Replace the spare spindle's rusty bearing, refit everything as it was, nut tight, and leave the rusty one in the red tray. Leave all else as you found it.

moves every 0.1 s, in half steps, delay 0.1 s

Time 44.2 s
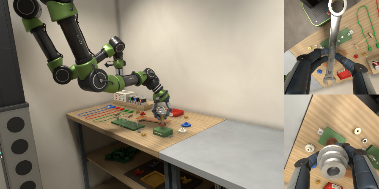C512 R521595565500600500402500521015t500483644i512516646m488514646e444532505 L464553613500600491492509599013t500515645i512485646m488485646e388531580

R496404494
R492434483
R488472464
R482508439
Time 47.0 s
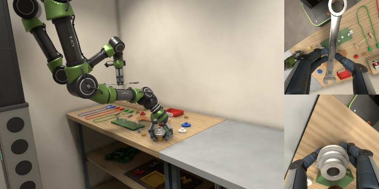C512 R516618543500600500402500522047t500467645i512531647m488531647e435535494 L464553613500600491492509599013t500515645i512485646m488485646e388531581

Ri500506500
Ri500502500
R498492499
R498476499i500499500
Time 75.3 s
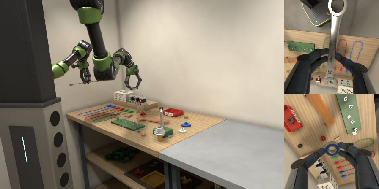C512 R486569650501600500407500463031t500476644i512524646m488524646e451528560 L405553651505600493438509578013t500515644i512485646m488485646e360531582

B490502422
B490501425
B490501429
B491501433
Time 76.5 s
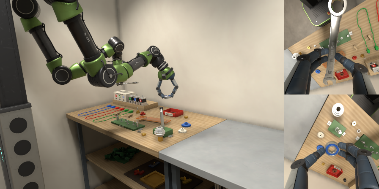C512 R531569569500600500402500518031t500476644i512524646m488524646e454528511 L463553612501600491489509599013t500515644i512485646m488485646e388531578

B500500493
hold
hold
hold
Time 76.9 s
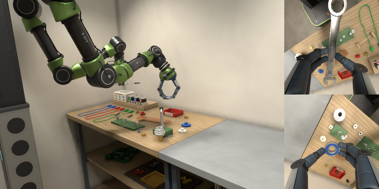C512 R532569564500600500402500521031t500476644i512524646m488524646e454528509 L466553610500600491492509599013t500515644i512485646m488485646e390531578

hold
hold
hold
hold
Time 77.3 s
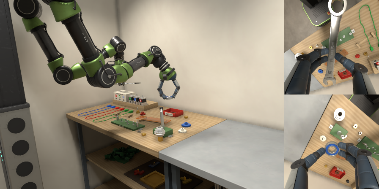C512 R532569565500600500402501521031t500476644i512524646m488524646e454528509 L466553610500600491492509599013t500515644i512485646m488485646e390531578

hold
R487506499
R472516498
R454528498
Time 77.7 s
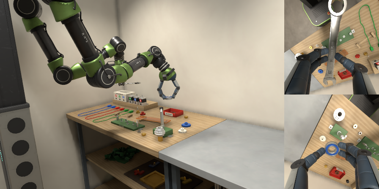C512 R531569565500600500402500521031t500476644i512524646m488524646e453529508 L466553610500600491492509599013t500515644i512485646m488485646e390531578

R446534497
R451538497
R463536498502500501500
R478532499
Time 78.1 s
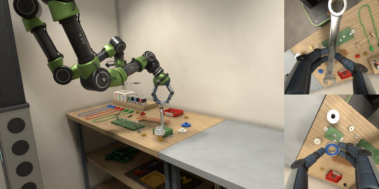C512 R523576564501600500402501521031t500476644i512524646m488524646e448531505 L465553610500600491492509599013t500515644i512485646m488485646e390531578

R487528499
R494518499
hold
R498500499
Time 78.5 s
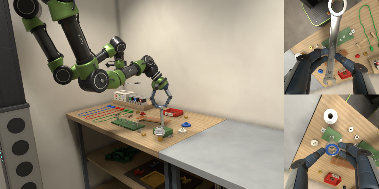C512 R521581564500600500402500521031t500476644i512524646m488524646e446532503 L466553610500600491492509599013t500515644i512485646m488485646e390531578

hold
hold
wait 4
R498508499
R498518499
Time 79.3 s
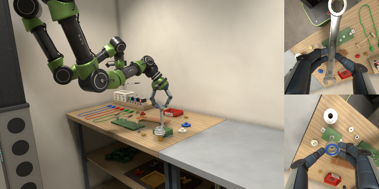C512 R521581564500600500402500521031t500476644i512524646m488524646e446532503 L466553610500600491492509599013t500515644i512485646m488485646e390531578

R498526499
R498530499
R498540499
R499550497
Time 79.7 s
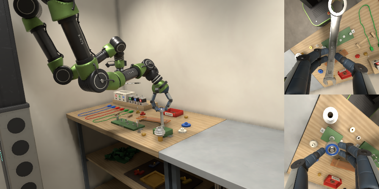C512 R521586564500600500402500521031t500476644i512524646m488524646e446532503 L466553610500600491492509599013t500515644i512485646m488485646e390531578

R497560496
R497566496498500499500
R497566496
R497562496
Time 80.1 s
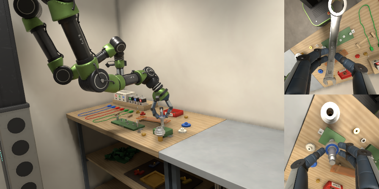C512 R521597565500600500402500521031t500475644i512524646m488524646e446532504 L465553610500600491492509599013t500515644i512485646m488485646e390531578

R497548496
R497532496
R497516496
R497506496
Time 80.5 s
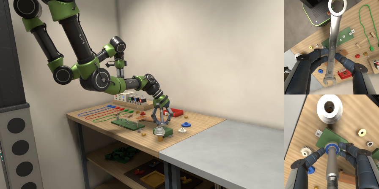C512 R521605565500600500402500521031t500475644i512524646m488524646e447531505 L466553610500600491492509599013t500515644i512485646m488485646e390531578

hold
hold
R497500496t500510498i500491498m500490497
Rt500503499i500497499m500497499
Rt500499500i500501500m500501500
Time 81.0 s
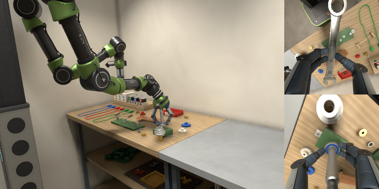C512 R521606565500600500402500521032t500475645i512524646m488524646e447531505 L465553610500600491492509599013t500515644i512485646m488485646e390531578

Rt500498500i500502500m500502500
Rt500497500i500503500m500503500
Rt500496500i500504500m500504500
Rt500488500i500512500m500513500
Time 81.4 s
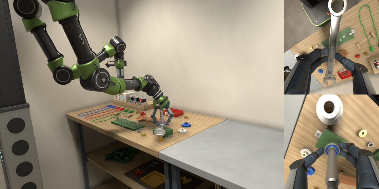C512 R521606564500600499402500521038t500472645i512527646m488527646e447531505 L466553610500600491492509599013t500515644i512485646m488485646e390531578

Rt500486500i500514500m500515500
hold
hold
hold
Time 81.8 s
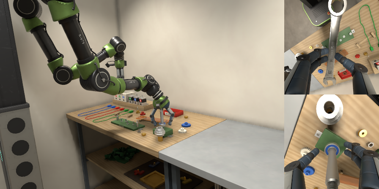C512 R521606564500600499402500521065t500458645i512540646m488541646e447531505 L466553610500600491492509599013t500515644i512485646m488485646e390531578

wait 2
R498496499
R498492499
R498480499
R499468497
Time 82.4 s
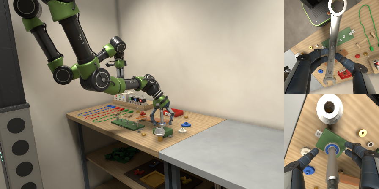C512 R521605564500600499402500521067t500457645i512541646m488542646e447531505 L466553610500600491492509599013t500515644i512485646m488485646e390531578

R496456489
R491454476 Lt500467480i500528486
R485464451
R480480429
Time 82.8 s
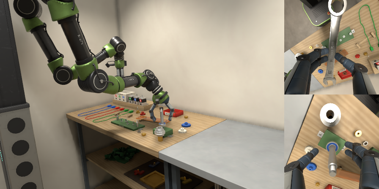C512 R520598562500600500402501521067t500457645i512541646m488542646e445532503 L466553610500600491492509599013t500515644i512485646m488485646e390531578

R476492414501502503500
R475496411
R480498424
R485500447
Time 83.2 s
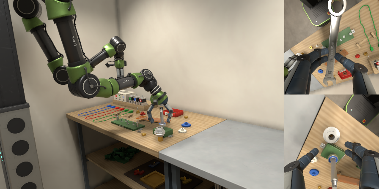C512 R517596547499600500402499522067t500457645i512541646m488542646e438535493 L465553610500600491492509599013t500515644i512485646m488485646e390531578

R491500472
hold
hold
R498498499
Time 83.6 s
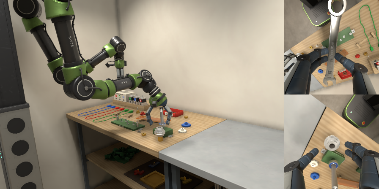C512 R516597542499600500402499522067t500457645i512541646m488542646e434536488 L466553610500600491492509599013t500515644i512485646m488485646e390531578

hold
hold
R498514499501500498500
R500532500
R499554502499500497500
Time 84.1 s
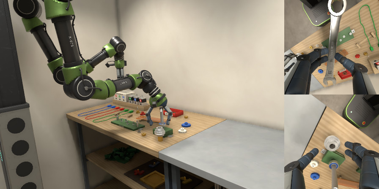C512 R516598542500600500402500522067t500457645i512541646m488542646e434536488 L465553610500600491492509599013t500515644i512485646m488485646e390531578

R499568502
R498576499
R498574499
R498558499
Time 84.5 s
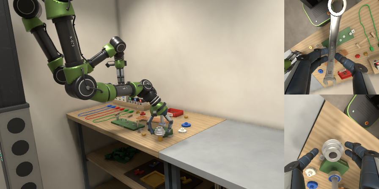C512 R516610542500600500402500522067t500457645i512541646m488542646e435535490 L466553610500600491492509599013t500515644i512485646m488485646e390531578

R498540499
R496522498
hold
hold
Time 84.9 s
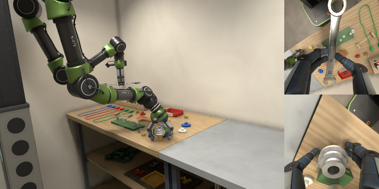C512 R516618542500600500402501522067t500457645i512541646m488542646e437535491 L466553610500600491492509599013t500515644i512485646m488485646e390531578

R498498499
hold
Rt500505500i500496500m500496500
R499498502t500512500i500489500m500488500
R497498505502500501500t500505500i500496500m500496500
Rt500502500i500498500m500498500
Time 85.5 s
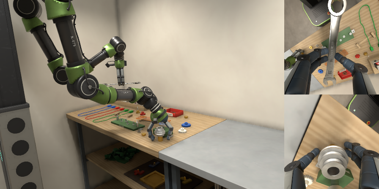C512 R516618542501600500402501522058t500462645i512537646m488538646e437535491 L466553610500600491492509599013t500515644i512485646m488485646e390531578

Rt500501500i500499500m500499500
Rt500507500i500494500m500494500
Rt500503500i500497500m500497500
hold
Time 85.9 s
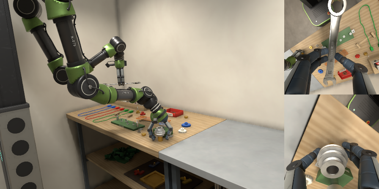C512 R516618543500600500402500522050t500467645i512533646m488534646e437535491 L466553610500600491492509599013t500515644i512485646m488485646e390531578

Rt500506499i500494499m500495499
Rt500504500i500495500m500495500
Rt500504500
Rt500503501i500496501m500496501
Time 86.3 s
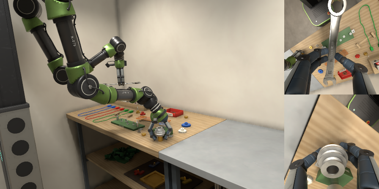C512 R516618543500600501402500522039t500472645i512528646m488528646e437535491 L466553610500600491492509599013t500515644i512485646m488485646e390531578

Rt500503500i500496500m500496500
Rt500504500i500495500m500495500
Rt500504500i500495500m500495500
Rt500504500i500495500m500495500
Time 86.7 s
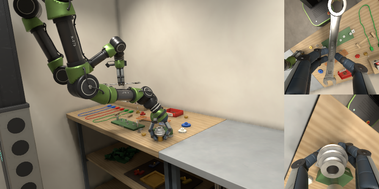C512 R516618543500600501402500522030t500476645i512523647m488524646e437535491 L466553610500600491492509599013t500515644i512485646m488485646e390531578

Rt500504500i500495500m500495500
Rt500504500i500495500m500495500
Rt500504500i500495500m500495500
Rt500498500i500495500m500495500
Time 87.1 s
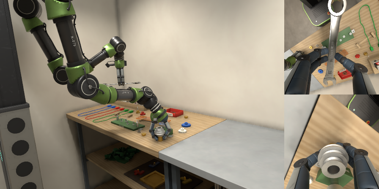C512 R516618543500600501402500522020t500481645i512518647m488518647e437535491 L466553610500600491492509599013t500515644i512485646m488485646e390531578

Rt500498500i500500499m500495500
Ri500501499m500495500
Rm500495500
Rt500504499i500496499m500498499
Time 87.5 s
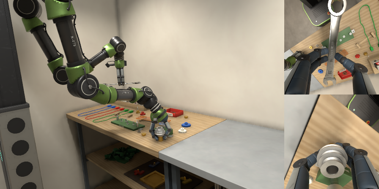C512 R516618543500600501402500522020t500478645i512517646m488513647e437535491 L466553610500600491492509599013t500515644i512485646m488485646e390531578

Rt500509497i500493498m500496497
Rm500497498
R498496499m500496499
R498480499t500508497i500493498m500495498
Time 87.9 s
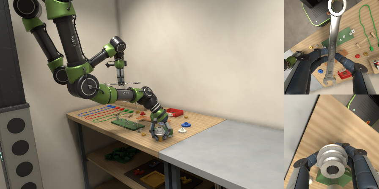C512 R516618543500600500402500522016t500481645i512516646m488512646e437535491 L466553610500600491492509599013t500515644i512485646m488485646e390531578

R498458499t500509497i500491498m500493498
R500424500m500493497
R500396500i500491497
R499376502t500511496i500490496m500493497
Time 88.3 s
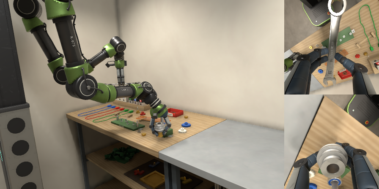C512 R516609543500600501402500522015t500481644i512515647m488512646e436535490 L466553610500600491492509599013t500515644i512485646m488485646e390531578

R498368508t500512496i500489496m500492497
R504376529t500514495i500488495m500491496
R510392553
R520424580t500513495i500487495
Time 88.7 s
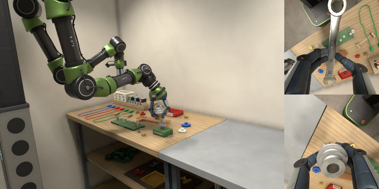C512 R517587546500600501402500522014t500482644i512515646m488511646e435536490 L465553610500600491492509599013t500515644i512485646m488485646e390531578

R524454595497500501500
R520478585
R514490564
R505494536
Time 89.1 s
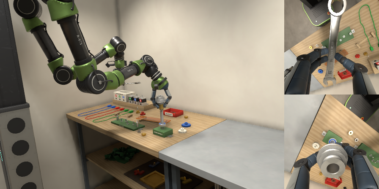C512 R521579561500600499402500522014t500482644i512515646m488511645e444533501 L466553610500600491492509599013t500515644i512485646m488485646e390531578

hold
R497496501
hold
hold
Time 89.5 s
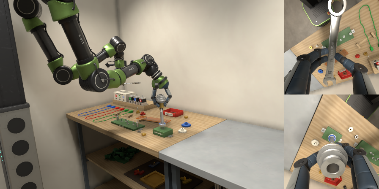C512 R521579564500600500402500522014t500482644i512515646m488511645e446532504 L465553610500600491492509599013t500515644i512485646m488485646e390531578

hold
hold
R497506501
R495516502
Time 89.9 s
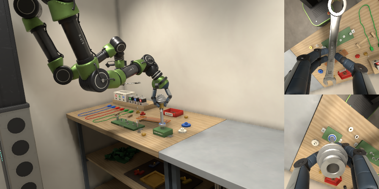C512 R521579564500600500402500522014t500482644i512515646m488511645e446532504 L466553610500600491492509599013t500515644i512485646m488485646e390531578

R495524502
R495528502i500486494m500492497
R497530501
R498536499
